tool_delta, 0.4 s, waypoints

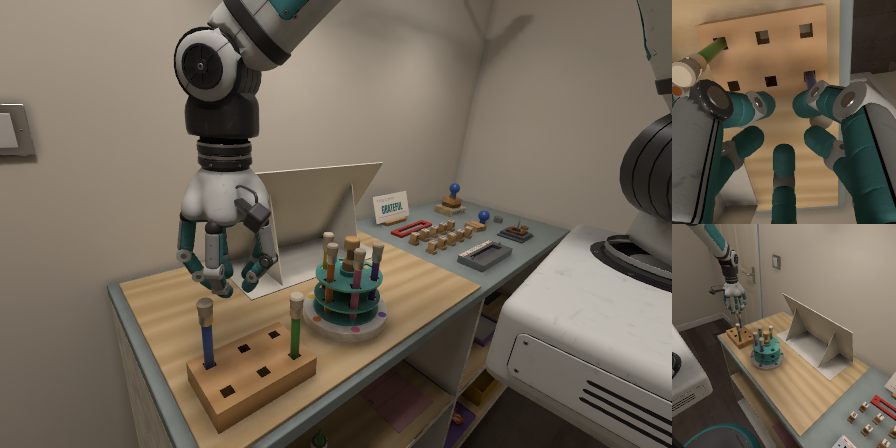R -122 230 381, 1 100 1, -94 1 35, 32, tips 0 -24 147, 23 -8 146, 14 20 147, -14 20 147, -23 -7 146. Base. Camera 420, 3 35 94, 100 -8 0

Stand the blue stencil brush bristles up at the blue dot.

R529518503499501500501t500500500i500500500m500500500r500500499l500500500 B500500500
